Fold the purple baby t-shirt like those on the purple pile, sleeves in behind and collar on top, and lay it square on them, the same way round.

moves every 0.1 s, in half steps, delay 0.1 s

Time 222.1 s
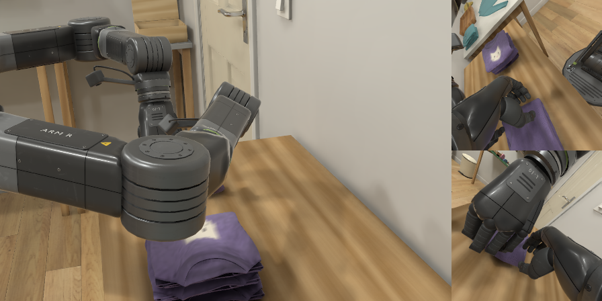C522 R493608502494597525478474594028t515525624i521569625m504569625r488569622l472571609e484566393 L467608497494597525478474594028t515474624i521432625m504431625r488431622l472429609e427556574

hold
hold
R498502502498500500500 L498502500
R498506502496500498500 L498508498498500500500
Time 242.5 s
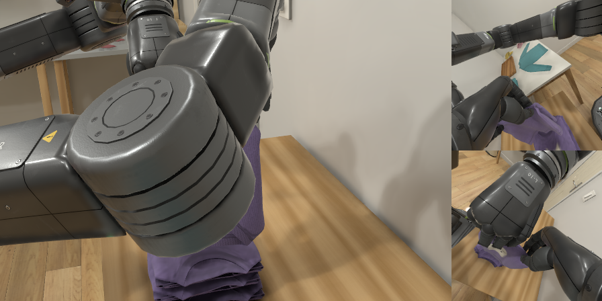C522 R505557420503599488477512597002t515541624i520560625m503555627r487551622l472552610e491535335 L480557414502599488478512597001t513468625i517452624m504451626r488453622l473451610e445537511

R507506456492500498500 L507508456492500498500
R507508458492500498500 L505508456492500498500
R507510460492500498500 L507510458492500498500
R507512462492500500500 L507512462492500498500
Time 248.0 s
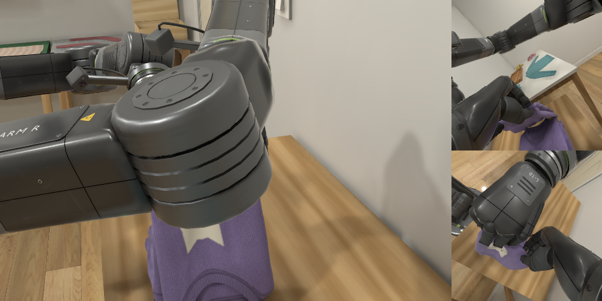C522 R504578424509592461479540589002t515541624i520560625m503555627r487551622l472552610e495536347 L479579418509591460479541589001t513468625i517452624m504451626r488453622l473451610e437563526

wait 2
R496498506498500498500 L496498506
R496500510 L496500510498500498500
R494502516496500498500 L494502516496500498500
R494504516496502500500 L494504516
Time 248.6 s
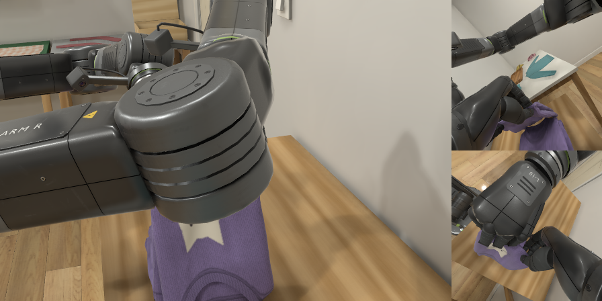C522 R504578425510591460479541589002t515541624i520560625m503555627r487551622l472552610e496536348 L479579419509591460480541589001t513468625i517452624m504451626r488453622l473451610e436563527

R493504518496502500500 L493504518496500500500
R493504518496500500500 L493504518496500500500
R493504518496500498500 L493506520496500500500
R493506520496500498500 L493506520496500498500
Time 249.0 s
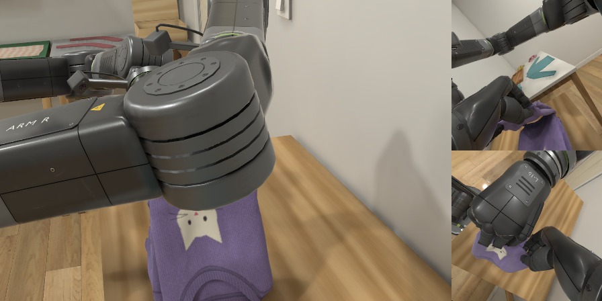C522 R503580428510590457480544588002t515541624i520560625m503555627r487551622l472552610e497536352 L478580423510590457480544588001t513468625i517452624m504451626r488453622l473451610e433566529

R493506520496500498500 L493506520496500498500
R493508520496500500500 L493508520496500500500
R493508520496500500500 L493508522494500500500
R493510522494500498500 L491510520
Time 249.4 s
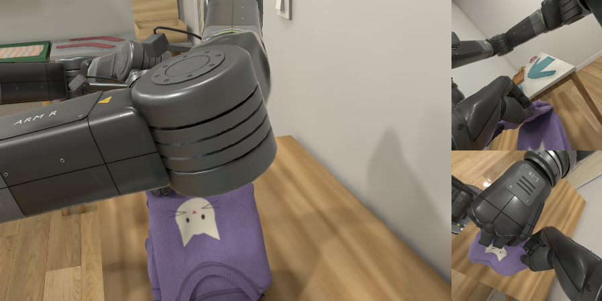C522 R502581432510589455480546586002t515541624i520560625m503555627r487551622l472552610e497535357 L477582427510589455480546586001t513468625i517452624m504451626r488453622l473451610e429570532

R493510522494500498500 L493510522494500498500
R491510522494500498500e501494526 L493510520
R493510520e501494528 L493512522494500498500
R493510520496500498500 L491512520494500498500
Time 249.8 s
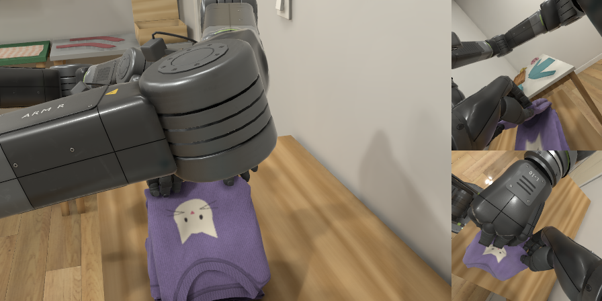C522 R501584437511587451481550584002t515541624i520560625m503555627r487551622l472552610e498535363 L476584431511587452480550585001t513468625i517452624m504451626r488453622l473451610e425574535

R493514520494500498500 L493514520494500500500e476516513
R493514520494500498500 L493514518494500500500
R493514518496500500500 L495516518
R494516516496500500500 L493516518496500498500
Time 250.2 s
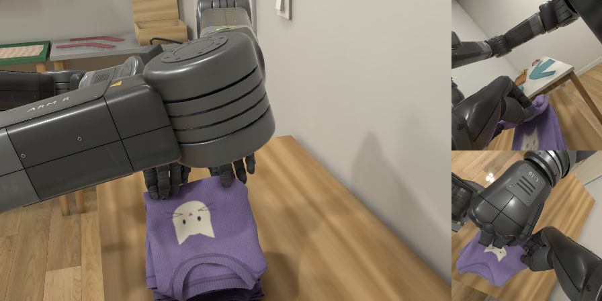C522 R500587441512585448481553582002t515541624i520560625m503555627r487551622l472552610e498535369 L475587435512585448481553582001t513468625i517452624m504451626r488453622l473451610e420577537

R494514516494500498500 L496514516494500498500
R496514516494500498500 L494514516
R496512516496500498500 L496514514494500500500
R496514514496500498500t502521491 L496514514494500498500
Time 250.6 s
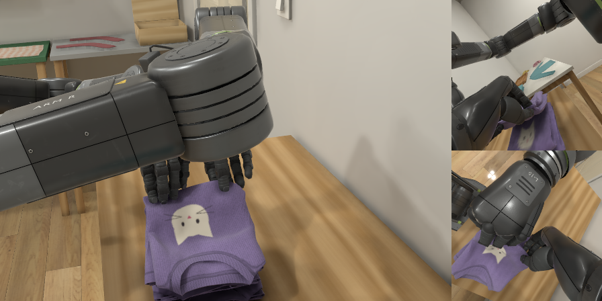C522 R499590444513583445481556580002t515541624i520560625m503554627r487551622l472552610e498536374 L475590438513583445481556581001t513468625i517452624m504451626r488453622l473451610e415582539

R496514512494500498500 L496514512494500498500
R496514512 L496512512496500498500
R496512510496500500500 L496512510496500500500
R496512510496500500500 L496512510496500500500
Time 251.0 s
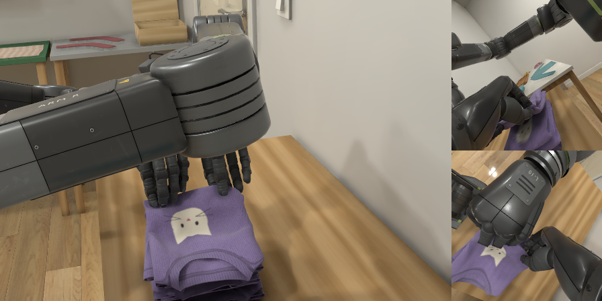C522 R499593447514581442482559579002t515541624i520560625m503554627r487551622l472552610e498537378 L474593441514580442482559578001t513468625i517452624m504451626r488453622l473451610e411586539

R496510508496500498500 L496512508496500500500
R496508506496500498500 L498510506496500500500
L498504502
hold
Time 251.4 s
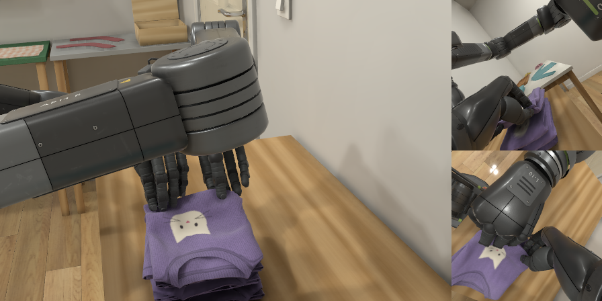C522 R498596448514579440482562577001t515541624i520560625m503554627r487551622l472552610e498538382 L474596443514579440482562577001t513468625i517452624m504451626r488453622l473451610e408589539

R500498498
L498498498
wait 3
L500498496
R500498496
hold
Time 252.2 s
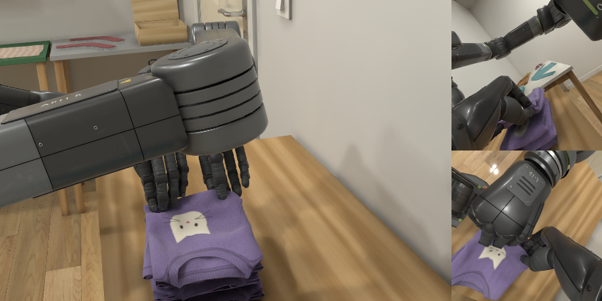C522 R498596448514579440482562577001t515541624i520560625m503554627r487551622l472552610e498538382 L474596442514579440482562577001t513468625i517452624m504451626r488453622l473451610e408589539

L498498498
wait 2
R500500502 L500500502
R500502504 L500502504498500498500
R500504506498500500500 L500504508
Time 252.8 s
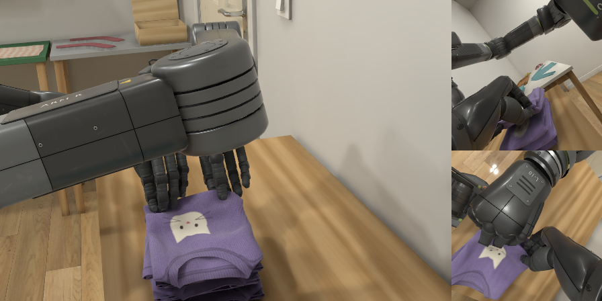C522 R499596448514579440482562577001t515541624i520560625m503554627r487551622l472552610e498538382 L474596442514579440482562577001t513468625i517452624m504451626r488453622l473451610e408589539

R500504508 L500504510
R500504508496500500500 L502504510498500500500
R500506508 L502506510
R500506508498500498500 L500506510496500500500
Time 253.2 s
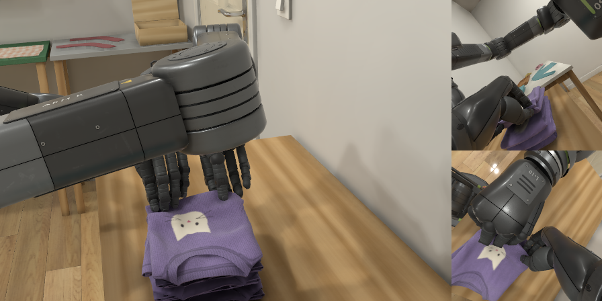C522 R499597450514578439482563576001t515541624i520560625m503554627r487551622l472552610e498539385 L474597444514578439483563576001t513468625i517452624m504451626r488453622l473451610e407590539

R500506510498500498500 L498506510
R498506510 L498508510496500500500
R498508510496500500500 L498508510496500498500
R498506508 L498508508
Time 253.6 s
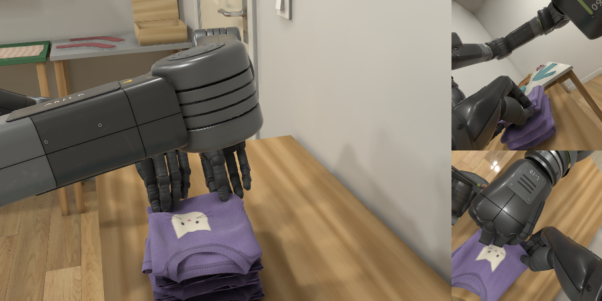C522 R499599452515576437483564575001t515541624i520560625m503554627r487551622l472552610e497539388 L474599447514576437483565574001t513468625i517452624m504451626r488453622l473451610e404592539

R496506508496500498500 L496506508498500500500
R498504506 L498504506498500500500
R496504504498500500500 L498504504498500500500
R498502502498500500500 L498502502
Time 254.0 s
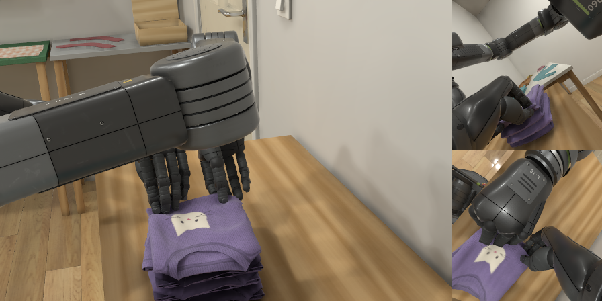C522 R499600454515575435483566573001t515541624i520560625m503554627r487551622l472552610e496540391 L474601449515575435483566573001t513468625i517452624m504451626r488453622l473451610e402594539

hold
L498498498
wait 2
R498498500t502518493i500492498m501492496r500501500l500501500 Lt504476492i502510496m501505497r500498500l499499500
R498496504t501506497i500498499m501500498r500507500l500505500 L498498500t503487496i503500500m500496499r499492500l498492501
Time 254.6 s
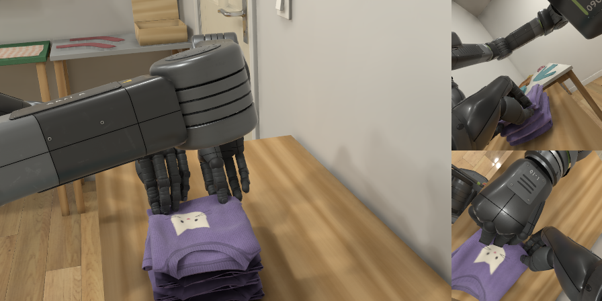C522 R499601454515574435483567572001t515541624i520560625m503554627r487551622l472552610e496541392 L474601449515575435483567573001t513468625i517452624m504451626r488453622l473451610e402595539

R496496508t500492499i501504500m501509498r500512500l499513500 L498496504t502500499i502486502m500488499r500483500l498485501
R496496510t499487500i500506500m501512499r500515500l500513500 L496496510t502505499i502482501m500488498r500486500l500484500
R494496512t499486501i500507501m501511499r500510500l500508500 L496496512t502508500i501482499m501485499r501492499
R496496512i500504501m500506500l501506499e494494516 L496496512m500491500r500494500l501494499e492494508
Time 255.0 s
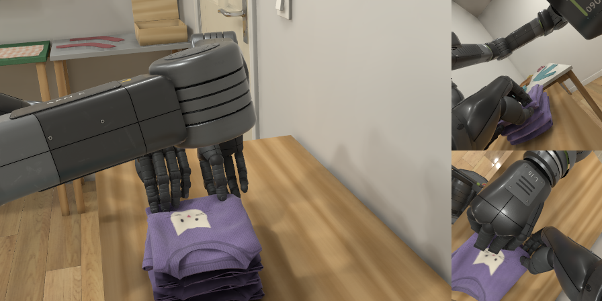C522 R498600456515574435483567572012t515535623i521563625m504562625r487562622l472563610e496541394 L473601450515575435483567573010t514467624i520443626m504442625r487439622l471438610e401594540

R496496512t500497500m500501500 L496496512t500502500i501496500m500495501l501496499e492492508
R496494512 L496494512m500500501r500496500
R496494512l500501500 L496494512i500502500
R496494510 L496496512
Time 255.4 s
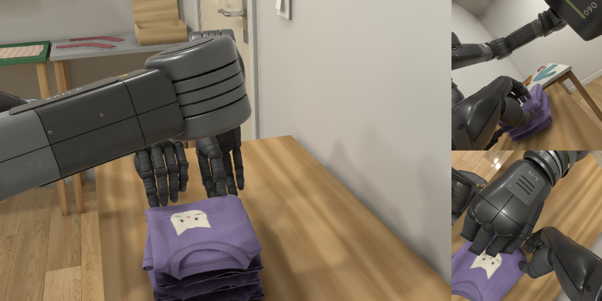C522 R497600459515574435483567572025t515527624i521567626m504567625r487567622l473568609e495540397 L473600453515575435483567573025t515473624i521432625m504433625r487434622l472431609e399593541

R498494510 L498496510
R496494510 L498494510
R496496508 L498494508
R498496506 L496496506
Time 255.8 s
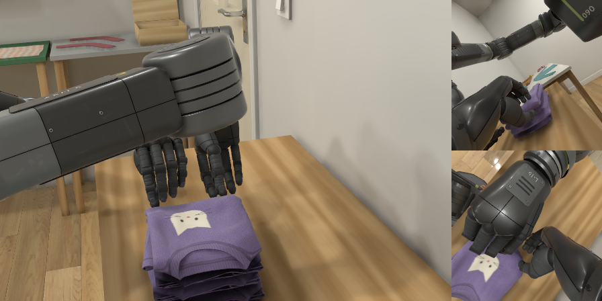C522 R497599462515574435483567572025t515527624i521567626m504566625r487567622l473569609e494540399 L472600456515575435483567573024t515473624i521434625m504434626r488433621l473431609e398593542

hold
hold
R498498498
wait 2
R500482506506500502500 L496492510502500500500
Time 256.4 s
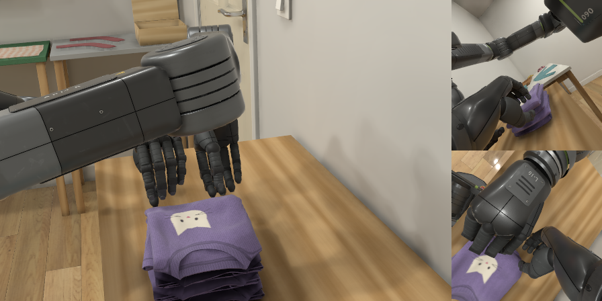C522 R497599463515574435483567572025t515527624i521567626m504566625r487567622l473569609e493540400 L472599457515575435483567573024t515473624i521434625m504434626r488433621l473431609e397592542

R502464512514500502500 L493484522506500500500
R506452516518500505500 L491478530508500500500
R506452514520500505500 L491476530510500502500
R506452508522500505500 L491476532512500502500
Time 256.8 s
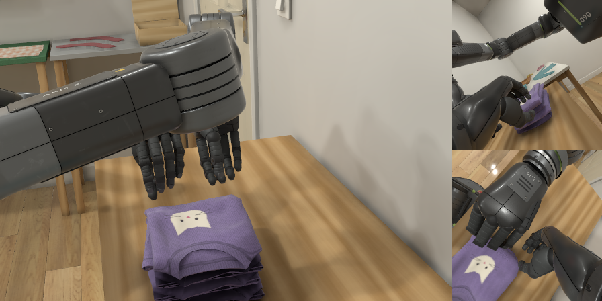C522 R497594465514579440482561577025t515527624i521567626m504566625r487567622l473569609e493538399 L471597461515577437483564575024t515473624i521434625m504434626r488433621l473431609e395590544

R504452502522500505500 L493476536512500502500
R506454492520506503500e507482462 L491474538514496504500e487462520
R506458486518510503500 L491474538514494504500e485458520
R504472488 L493482524510496502500e490472512
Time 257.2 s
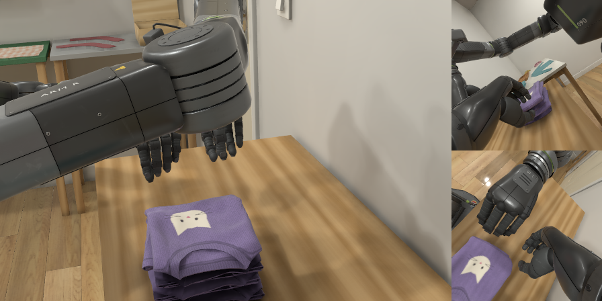C522 R498585467511587452482549585025t515527624i521567626m504566625r487567622l473569609e495535393 L469593469513582444481558579024t515473624i521434625m504434626r488433621l473431609e393584547

R500488492 L496492508504498502500e498492502
hold
L500498498
hold
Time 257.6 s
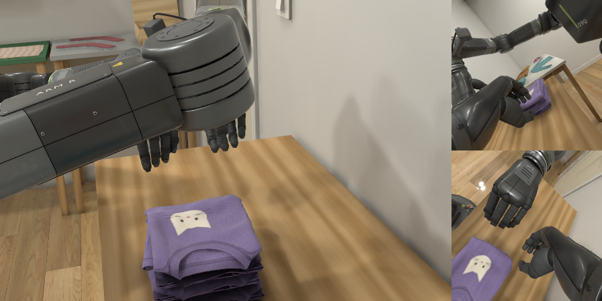C522 R499582466509589456484545588025t515527624i521567626m504566625r487567622l473569609e495534389 L468591472513584448478554581024t515473624i521434625m504434626r488433621l473431609e391580549

R502488488504504500500t500494501i500506500m500506500r500506500l500506500 L498490506506498500500t500506500i500494500m500494499r500494500l500494500
R511472472512508500500t500488501i500511500m500512500r500512500l500511500 L493480524512494502500t500512500i500488500m500488499r500488500l500489500
R521458453518512501500t500484500i500516500m500516500r500513500l500514500 L491470540518492505500t500517500i500484500m500483500r500487500l500485500
R526456437520514503500t500482500i500517500m500518500r500515500l500517499 L489468546520490507500t500518500i500482500m500482500r500485500l500483499
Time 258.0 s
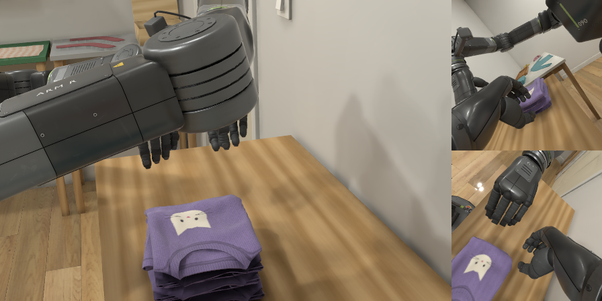C522 R500580464508591459486542590034t515522625i521572626m504572625r487572622l472574609e496533386 L468590475513586451476551583034t515478624i521428625m504429625r488428622l472426609e391578549

R530458429520514503500t500482500i500518500m500518500r500517500l500517498 L491468548520490507500t500518500i500482500m500482500r500482500l500484498
R532462425520516503500t500481500i500518500m500518500r500518499l500516496 L491470548520490507500t500518500i500482500m500482500r500480500l500485496
R534464423520516503500t500482498i500517498m500518499r500521500l500514494e497504404 L493470548520490507500t500518498i500484499m500482500r500483500l500487494
R530470423520514503500i500511498m500512500l500509495e491506404 L493472544522492507500i500489499l500491495e498464506
